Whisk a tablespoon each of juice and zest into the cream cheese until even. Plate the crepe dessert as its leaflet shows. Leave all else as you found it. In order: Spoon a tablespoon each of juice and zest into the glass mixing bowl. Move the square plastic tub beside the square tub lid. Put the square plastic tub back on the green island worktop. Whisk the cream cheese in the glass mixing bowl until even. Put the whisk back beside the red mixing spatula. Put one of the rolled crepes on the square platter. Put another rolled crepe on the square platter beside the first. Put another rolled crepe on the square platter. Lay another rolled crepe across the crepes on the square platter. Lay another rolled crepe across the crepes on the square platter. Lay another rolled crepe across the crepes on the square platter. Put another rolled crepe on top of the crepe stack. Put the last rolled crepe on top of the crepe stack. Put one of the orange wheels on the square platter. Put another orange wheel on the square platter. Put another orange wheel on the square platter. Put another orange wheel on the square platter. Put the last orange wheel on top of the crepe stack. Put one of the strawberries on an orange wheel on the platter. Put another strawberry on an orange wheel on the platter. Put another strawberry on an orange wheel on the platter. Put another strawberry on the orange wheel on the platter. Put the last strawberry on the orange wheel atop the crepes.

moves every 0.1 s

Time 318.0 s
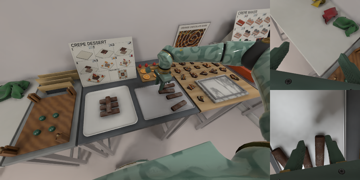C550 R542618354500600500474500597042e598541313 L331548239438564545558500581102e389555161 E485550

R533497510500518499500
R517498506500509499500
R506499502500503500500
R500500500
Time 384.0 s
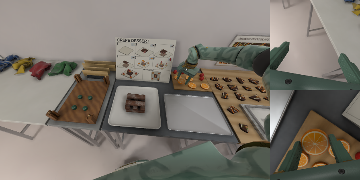C550 R586626373500600500436500577056e605544309 L331548239438564545558500581102e389555161 E485550

R491500490
R481500479
R470501466
R463502457
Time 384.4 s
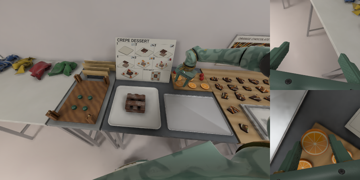C550 R579626366500600500436500577056e609542306 L331548239438564545558500581102e389555161 E485550

R458502453500501500500
R457502451
R456502450500500500500
R457502450
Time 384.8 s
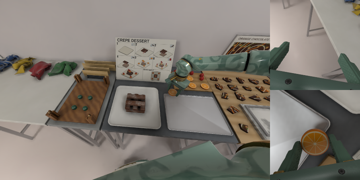C550 R561627346500600501437499577056e612542303 L331548239438564545558500581102e389555161 E485550

R456503450e489500509
R457503451499500500500
R457502451
R457502451
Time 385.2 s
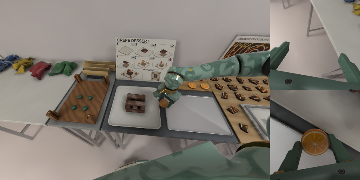C550 R545628329501600501437500577056e606543308 L331548239438564545558500581102e389555161 E485550

R458502452
R460504455
R470511466500500500500
R481519478
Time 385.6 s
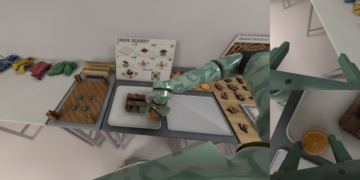C550 R527631309501600501437500577056e593548316 L331548239438564545558500581102e389555161 E485550

R492520489
R498516496
R501508500
R500502500500500500507
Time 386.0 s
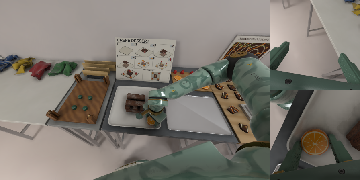C550 R524637306500600500437500577056e589553317 L331548239438564545558500581102e389555161 E485550

R500500500
hold
hold
hold
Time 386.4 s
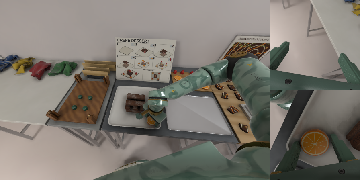C550 R524637306501600500437500577063e589553317 L331548239438564545558500581102e389555161 E485550

hold
hold
hold
hold
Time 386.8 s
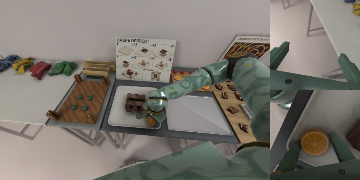C550 R524637306501600500437500577063e589553317 L331548239438564545558500581102e389555161 E485550

hold
hold
hold
hold
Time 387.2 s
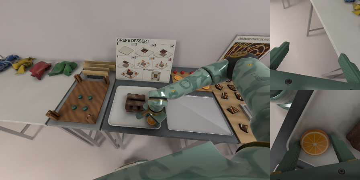C550 R524637306501600500437500577063e589553317 L331548239438564545558500581102e389555161 E485550

hold
hold
hold
hold
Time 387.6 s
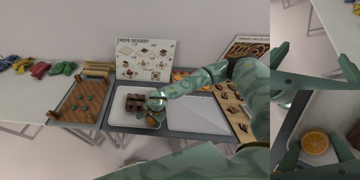C550 R524637306501600500437500577063e589553317 L331548239438564545558500581102e389555161 E485550

hold
hold
hold
hold
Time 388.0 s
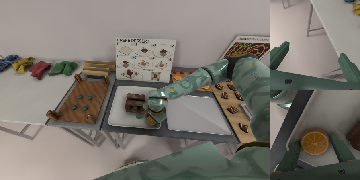C550 R524637306501600500437500577063e589553317 L331548239438564545558500581102e389555161 E485550

hold
hold
hold
hold
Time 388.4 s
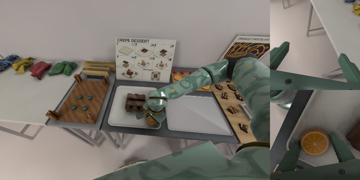C550 R524637306501600500437500577063e589553317 L331548239438564545558500581102e389555161 E485550

hold
hold
hold
hold
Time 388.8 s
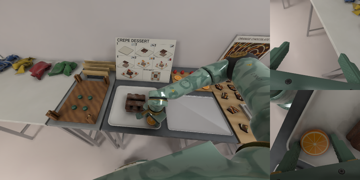C550 R524637306501600500437500577063e589553317 L331548239438564545558500581102e389555161 E485550

hold
hold
hold
hold
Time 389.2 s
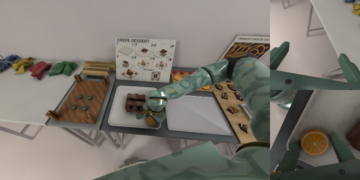C550 R524637306501600500437500577063e589553317 L331548239438564545558500581102e389555161 E485550

hold
hold
hold
hold
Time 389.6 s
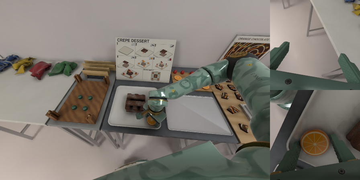C550 R524637306501600500437500577063e589553317 L331548239438564545558500581102e389555161 E485550

hold
hold
hold
hold
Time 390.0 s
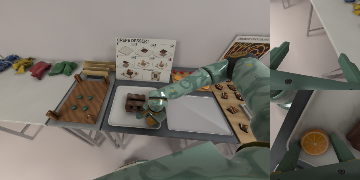C550 R524637306501600500437500577063e589553317 L331548239438564545558500581102e389555161 E485550

hold
hold
hold
hold
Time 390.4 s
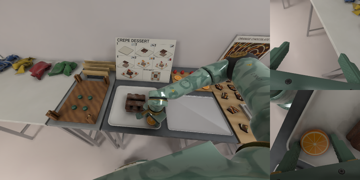C550 R524637306501600500437500577063e589553317 L331548239438564545558500581102e389555161 E485550

R502487502
R507476506
R523477519
R541486532501500499503
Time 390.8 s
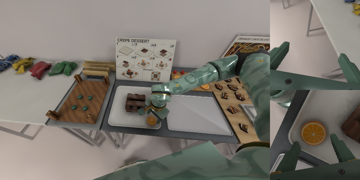C550 R528630309501600501436500577063e595547315 L331548239438564545558500581102e389555161 E485550

R551490540
R553491541501500498500
R552491541
R551491541501500498500
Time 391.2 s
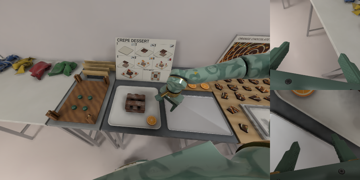C550 R550626326502600502437500577066e611541304 L331548239438564545558500581102e389556161 E485550

R552491542502500498500
R552492542502500498503
R552492541
R552491542501500498500
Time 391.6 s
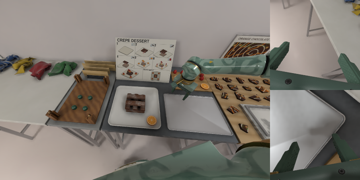C550 R572623343504600504436500577069e619540296 L331548239438564545558500581102e389556161 E485550

R552491542502500498500e502495498
R552490542502500498500
R552490542502500498500
R549491540
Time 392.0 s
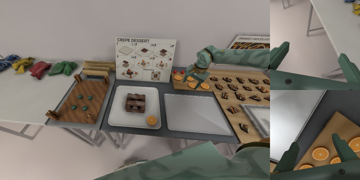C550 R594618360506600505437500577069e619538295 L331548239438564545558500581102e388555161 E485550

R541493533501500498500
R529495524501500498500
R516496514
hold
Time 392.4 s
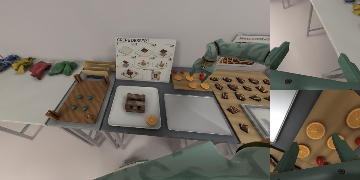C550 R607616370507600506437500577069e616538299 L331548239438564545558500581102e388555160 E485550

R500500501501500499500
hold
hold
hold
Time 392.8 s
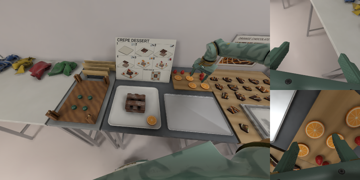C550 R607616370508599507437500577069e616538299 L331548239438564545558500581102e388555161 E485550

hold
hold
hold
hold
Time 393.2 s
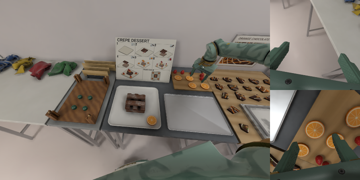C550 R607616370508599507437500577069e616538299 L331548239438564545558500581102e388555161 E485550

hold
hold
hold
hold
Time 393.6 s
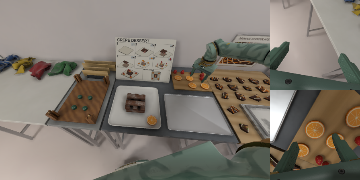C550 R607616370508599507437500577069e616538299 L331548239438564545558500581102e388555161 E485550

hold
hold
hold
hold
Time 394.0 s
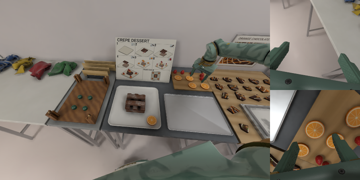C550 R607616370508599507437500577069e616538299 L331548239438564545558500581102e388555161 E485550

hold
hold
hold
R502509500
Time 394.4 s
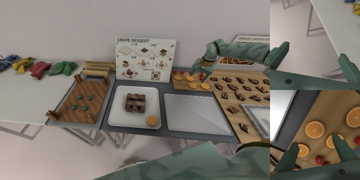C550 R607616370508599507437500577069e616538299 L331548239438564545558500581102e388555161 E485550

R503519501
R504526502
R503529503
R502527502
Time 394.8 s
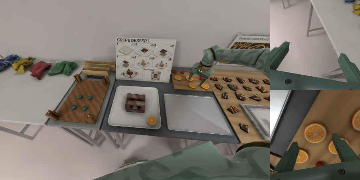C550 R608625371508599506436500577069e614543301 L331548239438564545558500581102e388555161 E485550

R501522500
R500517499
R501513500
R500507500
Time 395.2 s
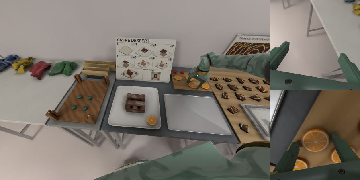C550 R609634371508599507437500577069e612547303 L331548239438564545558500581102e388555161 E485550

hold
hold
R500499500500500499497
hold
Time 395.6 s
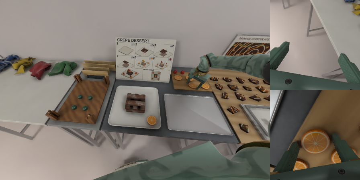C550 R608635371508599507437500577066e611547303 L331548239438564545558500581102e388555161 E485550

R500500500500500500497
hold
R501500499500500500497
hold
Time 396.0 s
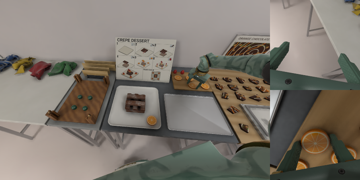C550 R608635371508599507436500577060e611547303 L331548239438564545558500581102e388555161 E485550

R500499500500500500497
hold
R500500500500500500497
R500500500
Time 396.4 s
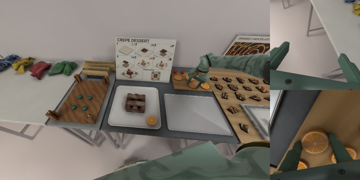C550 R609635371508599507436500577056e611547303 L331548239438564545558500581102e388555161 E485550

R500498500
R500490500
R500481500
R500476499
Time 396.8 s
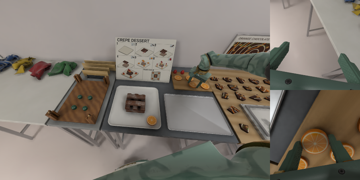C550 R608631371508599507436500577055e612545302 L331548239438564545558500581102e388555160 E485550

R500477499
R500485500
hold
hold
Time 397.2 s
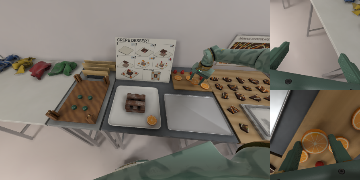C550 R609625371509599507436500577055e614542301 L331548239438564545558500581102e388555161 E485550

hold
hold
hold
hold
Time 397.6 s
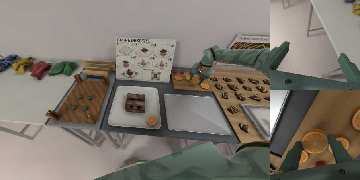C550 R609625371509599507436500577055e614542301 L331548239438564545558500581102e388555161 E485550

hold
hold
hold
hold
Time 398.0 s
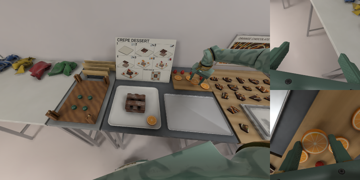C550 R609625371509599507436500577055e614542301 L331548239438564545558500581102e388555161 E485550

hold
hold
hold
hold
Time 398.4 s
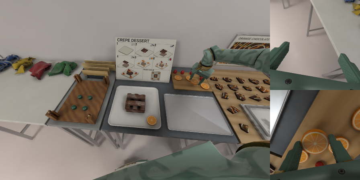C550 R608625371509599507436500577055e614542301 L331548239438564545558500581102e388555161 E485550

hold
hold
hold
hold
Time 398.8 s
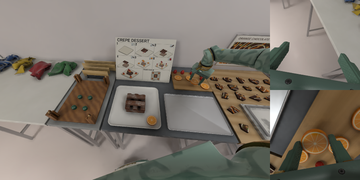C550 R608625371509599507436500577055e614542301 L331548239438564545558500581102e388555161 E485550

hold
hold
hold
hold
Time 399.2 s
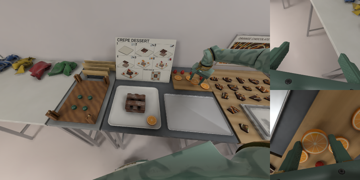C550 R609625371509599507436500577055e614542301 L331548239438564545558500581102e388555161 E485550

hold
hold
R489496491
R476492482
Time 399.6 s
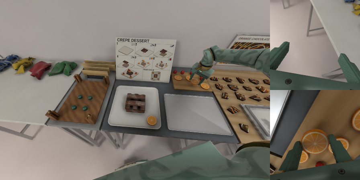C550 R607625370508599506436500577055e615542300 L331548239438564545558500581102e388555160 E485550

R462489472e511489489
R452489466500500501500e510490489
R445493461e507494492
R445498460e501497499
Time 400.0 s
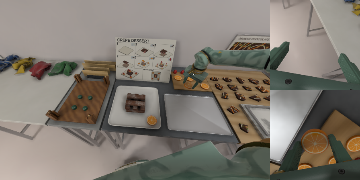C550 R588621357508599507436500577055e619538296 L331548239438564545558500581102e389555161 E485550

R445500460
R444501459
R444501459
R444501459
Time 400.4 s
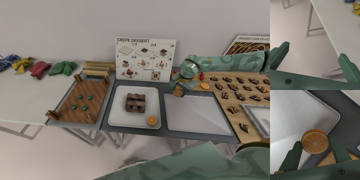C550 R568621343508599507436500577055e616537299 L331547239438564545558500581102e388555161 E485550

R445501460
R444501460
R444501460
R444501460
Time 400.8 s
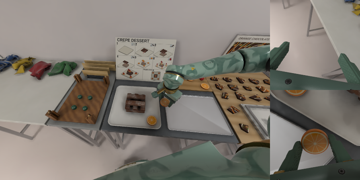C550 R542621324508599507436500577055e604539310 L331547239438564544558500581102e388555161 E485550

R444501461
R443501464500500500500
R439502473
R436502484
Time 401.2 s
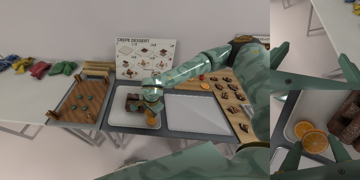C550 R518622310508599507437500577055e580542321 L331547239438564544558500581102e388555161 E485550

R433503494
R432506501
R432510505
R436514505
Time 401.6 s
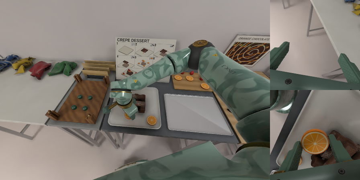C550 R490625310509599507437500577055e552547323 L331547239438564544558500581102e389555161 E485550

R451520502
R467524500
R485523500
R496517501
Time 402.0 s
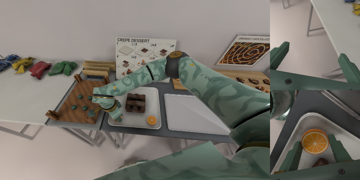C550 R475632310509599506437501577055e538554320 L331548239438564545558500581102e389555161 E485550

R500509501
R501503500500500500507
hold
hold
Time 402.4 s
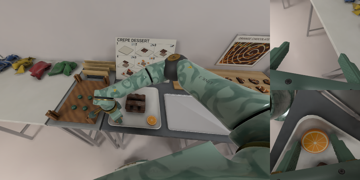C550 R475636310508599506437500577062e537555319 L331548239438564545558500581102e389555161 E485550

hold
hold
hold
hold
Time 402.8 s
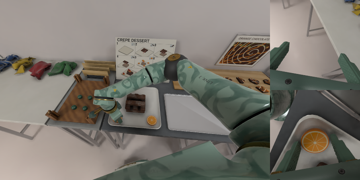C550 R475636310508599506437500577062e537555319 L331547239438564545558500581102e389555161 E485550

hold
hold
R504489500
R511479499
